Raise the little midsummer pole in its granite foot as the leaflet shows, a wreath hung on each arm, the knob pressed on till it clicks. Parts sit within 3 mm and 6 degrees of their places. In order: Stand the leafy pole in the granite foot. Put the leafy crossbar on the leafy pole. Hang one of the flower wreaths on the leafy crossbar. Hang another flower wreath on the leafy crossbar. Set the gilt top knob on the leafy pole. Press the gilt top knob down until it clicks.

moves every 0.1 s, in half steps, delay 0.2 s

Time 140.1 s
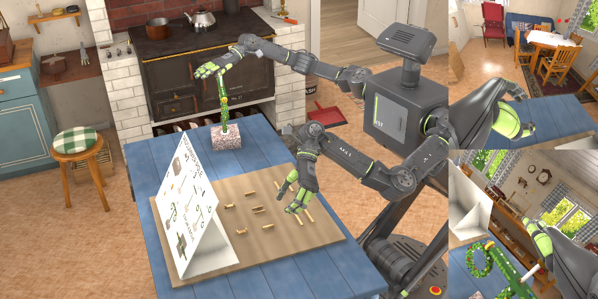C533 R474728710463588470431453446030t557603574i527643597m504653602r482645597l460622585e566736763 L523736533436573476463498593046t515484625i524422626m506422625r490460566l479461559e608741551

R502512499
R502512499
R500514500
R498516499t501500500
Rt499500500
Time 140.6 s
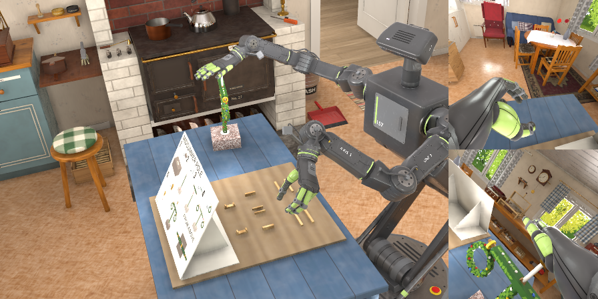C533 R474729710463588470431452445029t556604574i527643597m504653602r482645597l460622585e567736764 L523736533436573476463498593046t515484625i524422626m506422625r490460566l479461559e608741551

R501516498
hold
hold
hold
R501514498
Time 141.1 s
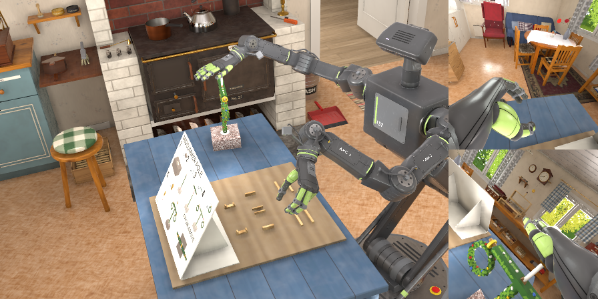C533 R474729710463588471431453445029t555604574i527643597m504653602r482645597l460622585e567736764 L523736533436573476463498593046t515484625i524422626m506422625r490460566l479461559e607741551

R497508497
R495504497
R493502496
R493502494
R493502494
R495502497
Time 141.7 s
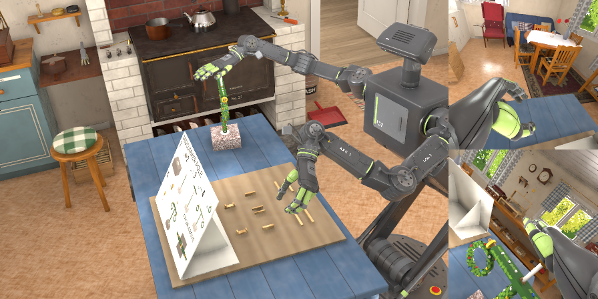C533 R473729710463588471431453445029t555604574i527643597m504653602r482645597l460622585e565736763 L523736533436573476463498593046t515484625i524422626m506422625r490460566l479461559e607741551

R497502497
R499500498
hold
hold
hold
